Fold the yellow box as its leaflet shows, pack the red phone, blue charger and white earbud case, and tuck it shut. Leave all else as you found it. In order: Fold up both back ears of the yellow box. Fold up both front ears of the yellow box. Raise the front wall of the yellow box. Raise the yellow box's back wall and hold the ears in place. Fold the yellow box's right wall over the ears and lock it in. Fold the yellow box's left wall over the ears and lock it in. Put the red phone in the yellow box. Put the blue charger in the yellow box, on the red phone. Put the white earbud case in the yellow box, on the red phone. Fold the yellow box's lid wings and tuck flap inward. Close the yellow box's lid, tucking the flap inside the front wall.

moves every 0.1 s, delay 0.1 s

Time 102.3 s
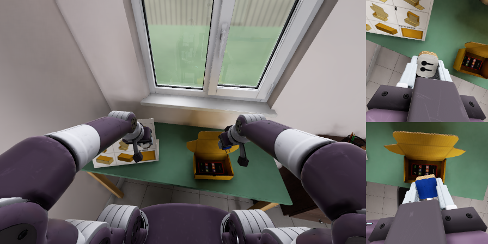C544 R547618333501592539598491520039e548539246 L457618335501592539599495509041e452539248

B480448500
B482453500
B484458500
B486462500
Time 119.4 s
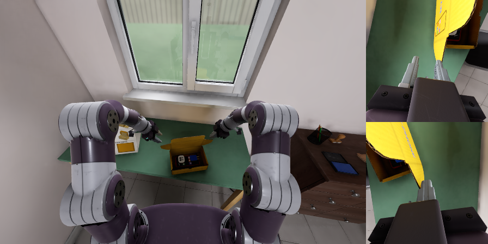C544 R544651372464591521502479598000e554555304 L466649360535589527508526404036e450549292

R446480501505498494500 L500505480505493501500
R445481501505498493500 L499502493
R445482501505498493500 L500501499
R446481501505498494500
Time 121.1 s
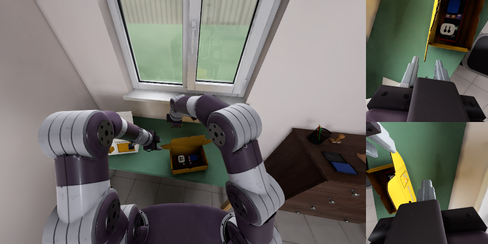C544 R486631373484592535487462592000e527551296 L467651354532588536515533407036e452548287

hold
hold
L503508503499500500500
L507515507498500500500
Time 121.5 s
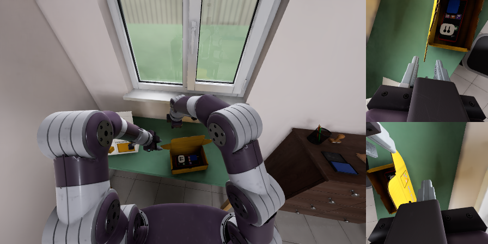C544 R486630373484592536487462592000e527551296 L467651354532588536515532407036e452549289

L508517509
L507516507499500499500
L504509503
L502502500500500500500
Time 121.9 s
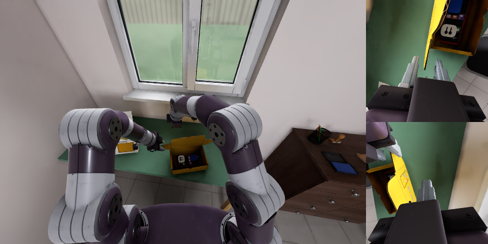C544 R486631373484592535487462592000e527551296 L470659357533589533515529406036e452553295

hold
L500499499500500500464
hold
hold
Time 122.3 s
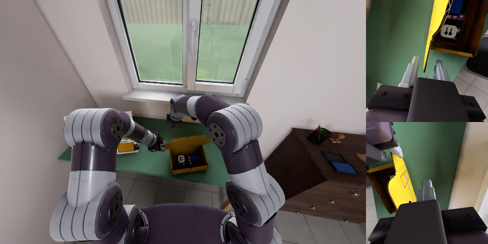C544 R486630373484592536487462592000e527551296 L470659357533589533515529406016e452553296

hold
L501499500
L501498504497500500500
L500498508494500499500
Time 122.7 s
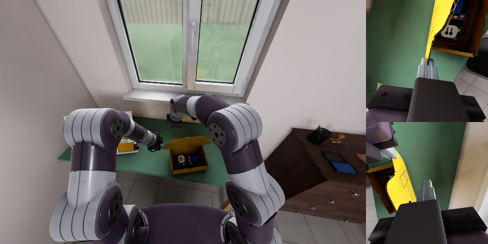C544 R486630373484592536487462592000e527551296 L470659358533589533515529406002e452553297

L499500510494500499500
L499501509496500499500
L499501504498500500500
hold
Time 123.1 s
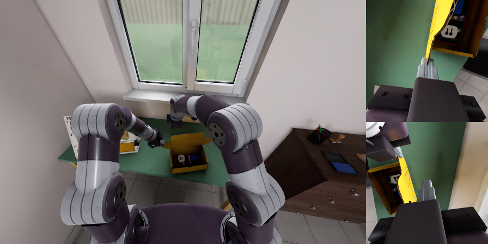C544 R486631373484592536487462592000e527551296 L470659362535590525515521403002e451554302

hold
R503517492500502500500
R505531484500504500500
R504520480
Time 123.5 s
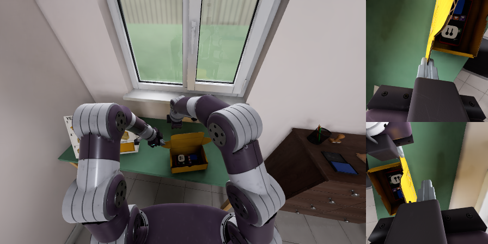C544 R487636371485592536489463592000e526552296 L470659362534591525515521403002e451554302

R504504479
R504499479
R503502478
R503508478
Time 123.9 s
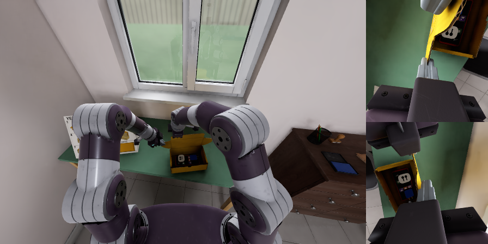C544 R489639362485592537490462592000e528549290 L470659362535590525515521403002e451554302

R503512478 L500501500
R503517480
R503519484
R503520488
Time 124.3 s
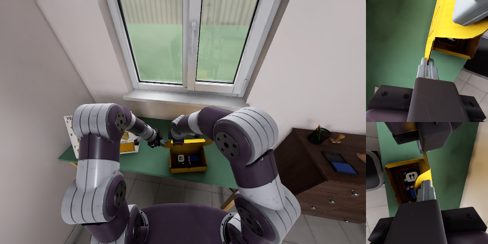C544 R489644355484591537490461592000e528548288 L470659362535590525513522403002e451554302

R503521491
R502520495
R502515499
R505496501
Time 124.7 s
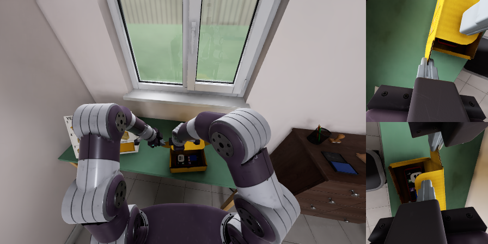C544 R490652353485592537490462592000e526551290 L470659362535590526514522403002e451554302

R511477503
R518467512
R526467519500500500540
R537478515498499502500
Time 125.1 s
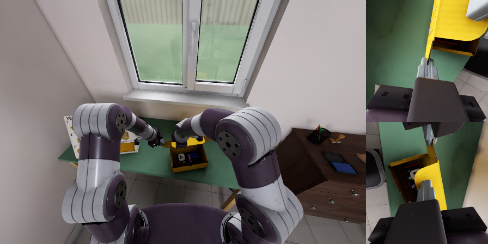C544 R495642356485592536490462592000e532546287 L470659363534590526516521404002e451554302

R546488505495498505500
R551493499494498506500
R552493499495498506500
R551494499495498506500
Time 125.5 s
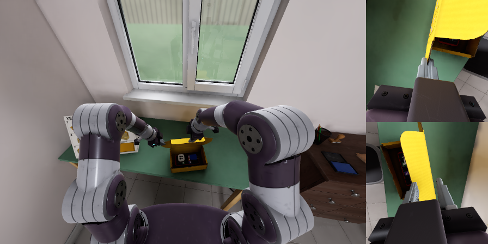C544 R515637359477593529490468594040e543544286 L470659362534590525515521404002e451554302

R551496501494497505500
R548504506494497505500
R545514512494498505500
R539524518494498505500
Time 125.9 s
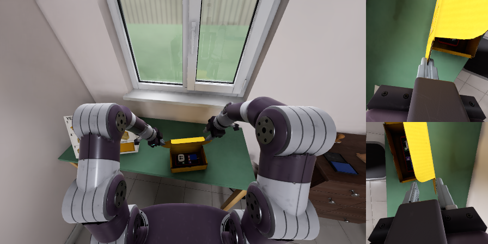C544 R537638361467592520489475596040e552548293 L470659362534590526516521404002e451554302

R532528520495498505500
R518519513497499503500
hold
hold
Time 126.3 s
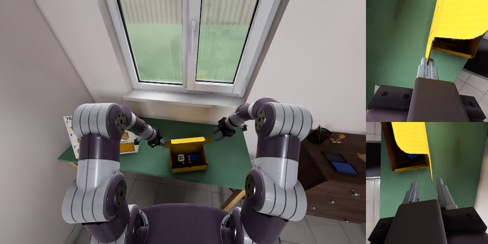C544 R547647367460591513488481597040e558555303 L469659362534591525516521404002e451554301

hold
R500500500
hold
hold
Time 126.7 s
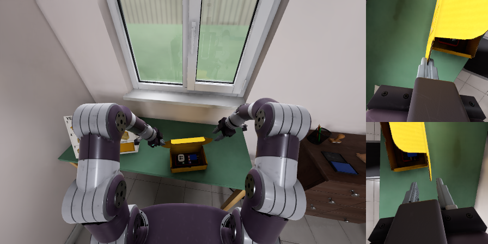C544 R547647367461591513488481597040e558555304 L470659362534590525516521404002e451554302

R500499500
hold
R499500500
hold
hold
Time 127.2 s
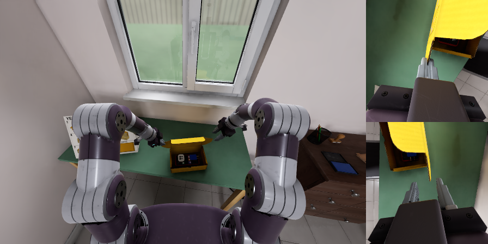C544 R547647367461591513488481597040e558555304 L470659362534590525516521404002e451554302

R495509505502500500500
R491518511503500500500
R491519509
R492516504
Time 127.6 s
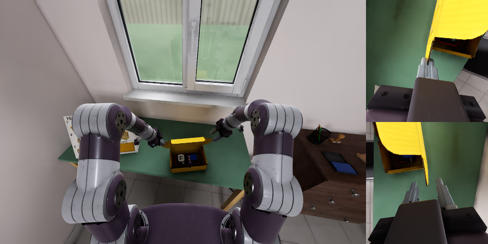C544 R545653371461591515488479597040e557558308 L470659362534590525516521404002e451554302

R493514502
R494513502
R496507501
hold
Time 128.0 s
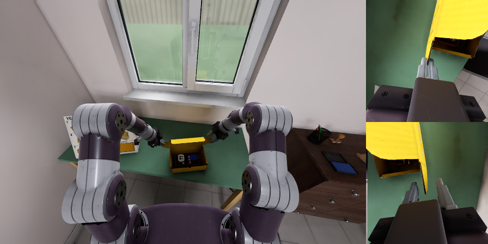C544 R542658372461591515488479597040e556561311 L470659362534590525516521404002e451554302

R500499499
R500499499501500500460
hold
hold
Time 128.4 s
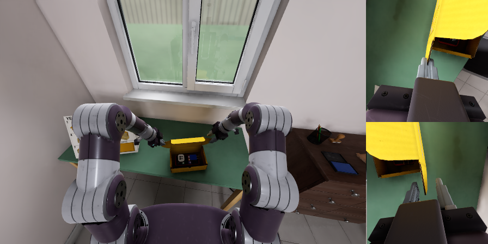C544 R542658372461591516488478597007e556561311 L470659362534590526516521404002e451554302

R500499499
hold
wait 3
R500499498
hold
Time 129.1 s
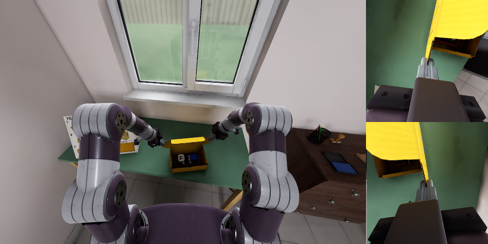C544 R542658372461591516488478597002e556561310 L470659362534590525515521404002e451554302

hold
hold
R499500497497517503500 L501501501497489497500
R499501495494534506500 L503501503495477494500
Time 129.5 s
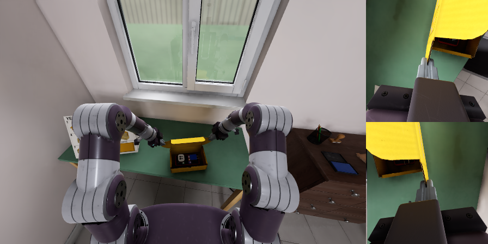C544 R542659371461590518499480598002e556560309 L470659363534590526522519404002e451554302

R498500493493539506500 L506501504495471493500
R496500493494539506500 L507500503495468494500
R493500493496538506500 L508500502497468494500e510496498
R491500493498538505500 L510501501499469495500e512498496
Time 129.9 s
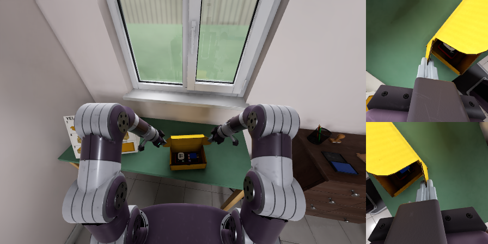C544 R541659369469589533556490582002e553556304 L472659364528589536565510424002e454553301

R489500493500537505500e485491488 L510501501501471495500e513500494
R488501493502537506500e490495495 L511502501502471495500e513505491
R487502494503537506500 L512502501503470495500
R486502494504537506500 L513503500504469494500
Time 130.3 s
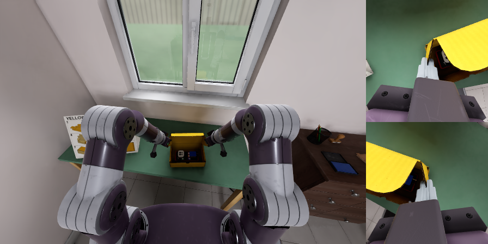C544 R536660366487586549593493537002e546553297 L477660366514586549593506463002e460555296

R486503490505533507500 L512504496505471493500
R488505488507528507500 L511505492507473493500
R494506490507519505500e494517482 L507505492508482496500e504521479
R498506494507508503500e496498501 L502505494507493498500e501512488
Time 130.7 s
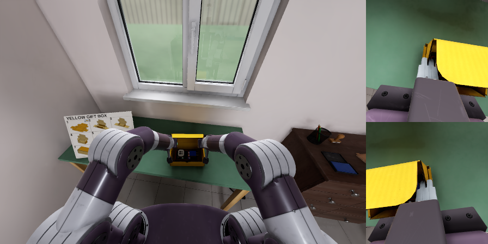C544 R532662364504580560600499495002e542566283 L482662365500580560600500501002e464564287

R500506496506502501500e496496505 L498505497507498500500e500507493
R499505495506501501500e497498505 L498505496508498500500e501504498
R499504494506501501500e497499504 L499505494507498499500e504502502
R500505493507501500500e497504502 L499506494509499500500e504505501
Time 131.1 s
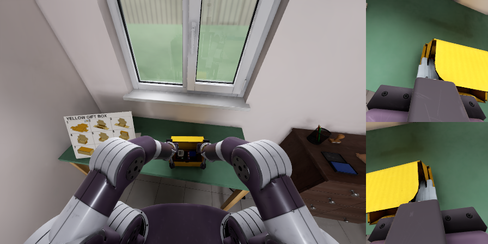C544 R531664362503573569600501494002e540566283 L482664362499573568600498503002e464567284

R501510491513501500500e495512504 L498511492514499501500e507512503
R501515489519501500500 L498515489520499500500
R500517489522501500500e486531518 L498517489523500500500e517531512
R500516490520501500500e483532526 L499516490520500500500e522530522
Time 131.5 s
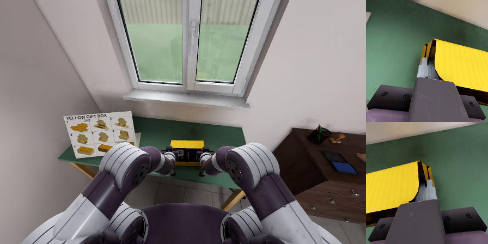C544 R531669358504552586600503494002e537574287 L482669359500552586600497502002e469575287

R500510495512500500500 L499511494512500500500
R501504498
hold
hold
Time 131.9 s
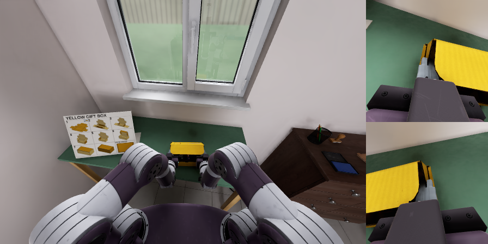C544 R531671357503542591600503495002e534579291 L482671358500542591600497501002e472580290

R501499499500501500520
hold
hold
hold
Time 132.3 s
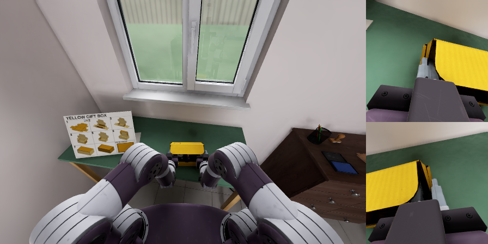C544 R531671357504542591600503494022e534579291 L481671357500542591600497502002e472580290

R499498496500499500500
R500491483500496497500
R506483474500491491500
R523479478498484481500
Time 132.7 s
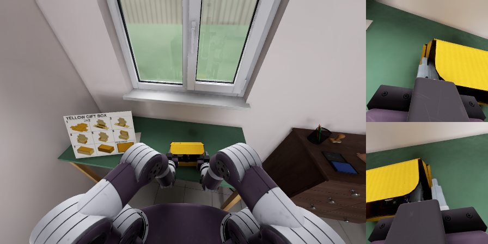C544 R532668350500542591600497501022e536575287 L482671358500542591600497502002e472580290

R535479486497479473538
R525482489496476470500 L501500499
R509485489496476470500
R501486490496476469500
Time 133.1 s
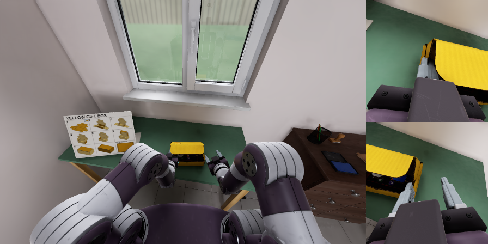C544 R541660345489550586584458535060e548563282 L482671357500542591600497502002e472580290

R496488491496476469500
R481493494496476470500 L499500499500500499500
R466497497496476470500
R457499498496475470500
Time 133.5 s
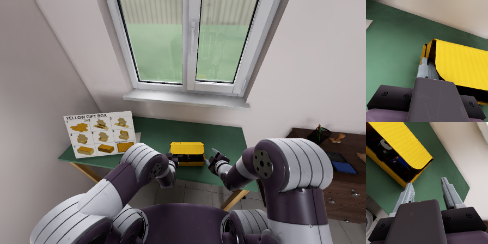C544 R534656342485561578539432562060e545555277 L481671357500542591600497502002e472580290

R454501499497477473500 L500500500
R449504500498485482500
R449508499498492491500
R463514498499496496500
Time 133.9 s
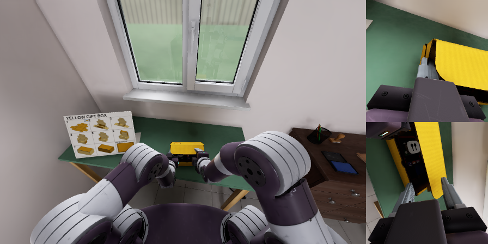C544 R513658342486568572502428569060e534554279 L482671357500542591600497502002e472580290

R481518499 L500500500500500500520
R494512499
hold
hold
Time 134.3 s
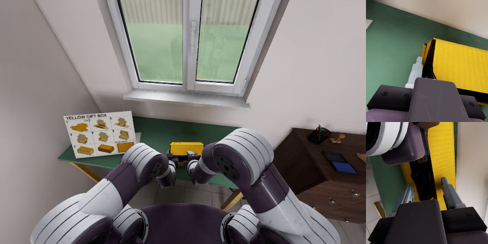C544 R508663341486568572500428569060e529558283 L482672357500542591600497502022e472580290

L499497496500501500500
Re500500499 L496490483500504503500e498487494
L490484474497506507478
L476489484486504508500
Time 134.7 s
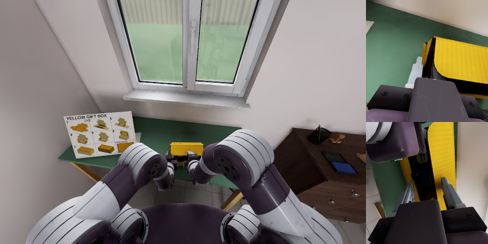C544 R508664341486568572501428569060e529559283 L480669351502544590600502497001e471576287

R500501499 L462497498474502509500
R499506498 L455499503469501509500
R500511495 L457499504469501508500
R500513494 L470501508472501503500
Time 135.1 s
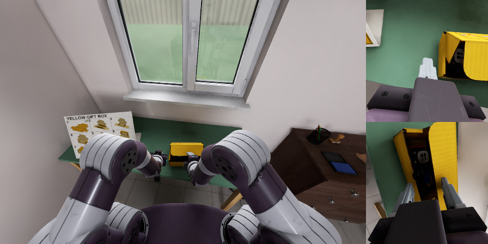C544 R508667340486568572501428569060e528561284 L462668351497577564599512490000e458561286

R500512495 L487503516475501497500
R501507497e481501523 L505507524480500489500
L520510529484499483500
R500501500 L526510532486499480500
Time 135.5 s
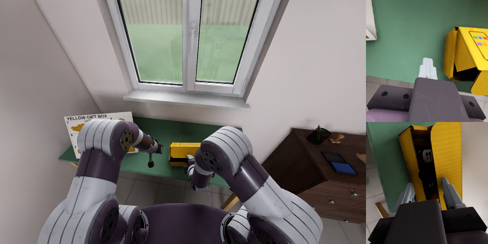C544 R509671339486569571500428569060e522562290 L463672360510593536599494488000e455563297

L531509534486500479500
L531509525490500484500
L529511511
L521510501
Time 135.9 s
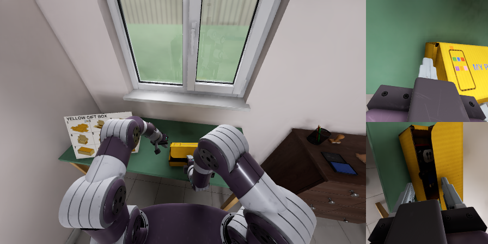C544 R509671339486569571500428569060e522562290 L475677370529593522596472492000e456574309

L509507498
L502506499
L500507500
L500507500
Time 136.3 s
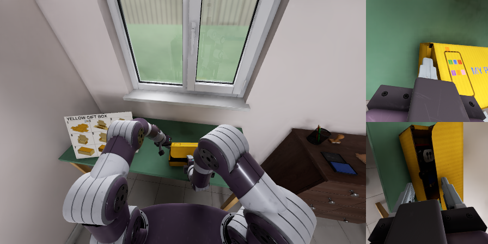C544 R509671339486568571501428569060e522562290 L478680371530593523595472491000e457576310

L500509499
L500510499
hold
hold
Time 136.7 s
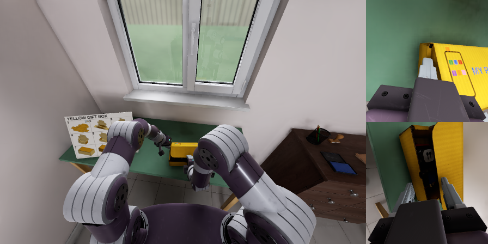C544 R508671339486568572501428569060e522563291 L477680372530592523595471491000e456576311

R500506504499499500500 L500510499499500501500
R500512507
R500513508500499500500
R500511507
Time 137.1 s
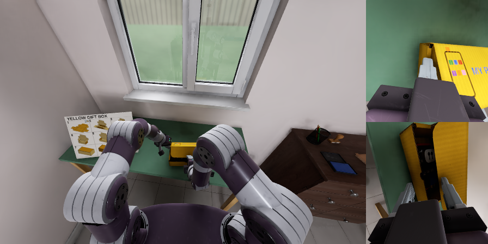C544 R508675342484568571499428569060e521566295 L477680371531592523595471491000e456576311

R500510507
R500508506
R500507506
R500508506498500500500
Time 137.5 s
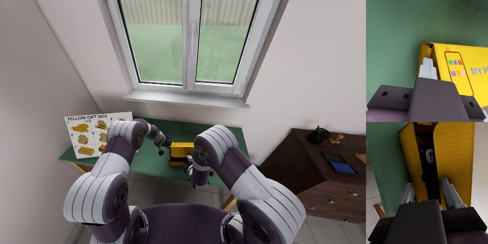C544 R508678344484568572499428569060e520570298 L477680372531592523595471491000e456576311

R500510503496500500500
R500512500495500500500
R500515497493500500500
R500516496493500500500
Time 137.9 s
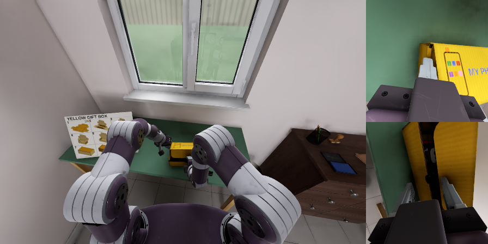C544 R508683343484573567499432574060e520572300 L477680372531592523595471491000e456576311

R500511498495500500500
hold
hold
hold
L497495497
